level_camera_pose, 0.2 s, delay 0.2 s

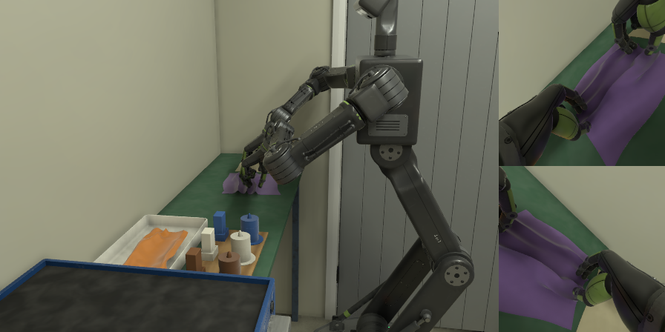R 10 500 1698, 1 100 0, -100 1 8, 23, tips 15 28 125, 24 66 125, 7 66 126, -10 40 66, -22 39 59. L 8 500 1505, 0 100 1, 94 0 -34, 22, tips 15 -28 124, 23 -66 125, 6 -66 125, -10 -40 66, -21 -39 60. Base. Camera 532, -1 28 96, 100 2 0
R503625675501600500400501508023t500500500i500500500m500500500r500500500l500500500 L502625626500600501594500466022t500500500i500500500m500500500r500500500l500500500 B500500500

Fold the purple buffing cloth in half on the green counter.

R503626675501600500400501508023t500499500l500500499 L502626626500600501594500466022m500500499r499500500l500501500
